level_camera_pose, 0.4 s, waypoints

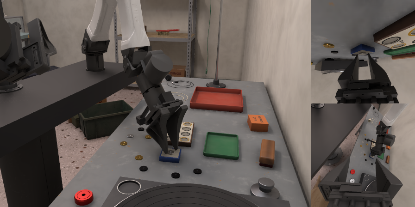R -221 107 534, 32 63 71, 89 -45 -1, 75. L 36 366 671, 42 67 -61, 82 0 57, 29. Camera 393, 0 34 94, 100 0 0
R445527384532563571589455499075 L509591418542567439582500557029

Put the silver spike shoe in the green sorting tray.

R445527383 L509592418542567439582500557018
